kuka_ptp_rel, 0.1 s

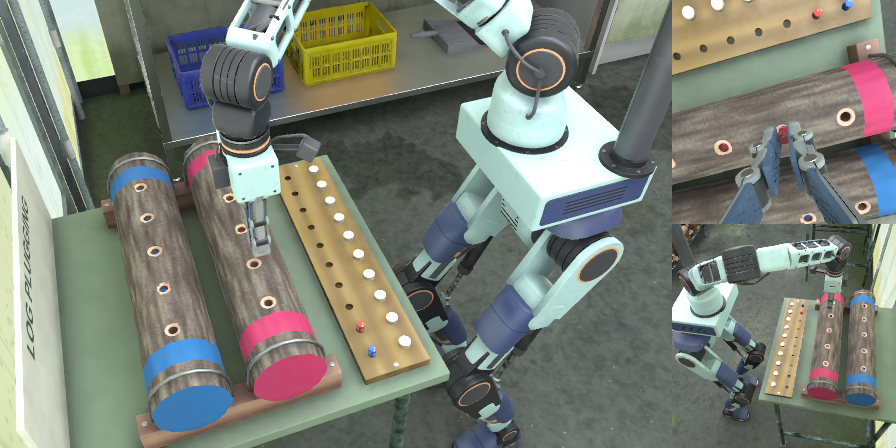R joints -143 -53 -108 97 -53 72 48, 531 84 188, 0 0 -100, -1 100 0, 11. Torso joints 357. Base. Camera 646 746 887, -24 -66 -71, -94 34 0

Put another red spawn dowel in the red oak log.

PTP_REL {A1 -0.22, A2 -0.41, A3 -0.40, A4 -0.20, A5 -0.33, A6 -0.26, A7 -0.06}
GRIP(7.9)
